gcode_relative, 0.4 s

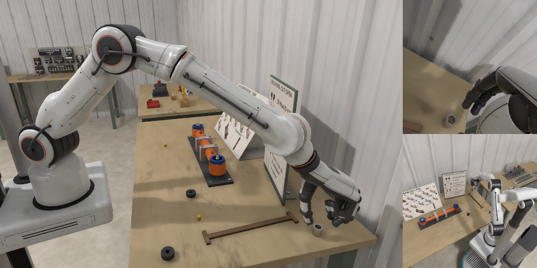R 701 -400 75, -1 0 -100, 93 -36 -1, 46, tips 21 33 177, 34 100 178, 9 100 178, -14 57 94, -30 55 85. Base. Camera 201 -772 549, 36 85 -38, 92 -40 -3

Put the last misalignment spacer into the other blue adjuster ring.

G91 G1 X9.8 Y13.1 Z-16.8 A0.0 B0.0 C0.0 S32.7
M100 (thumb) -0.1 6.4 0.0
M100 (index) 0.1 -4.8 0.0
M100 (middle) 0.0 -6.5 0.0
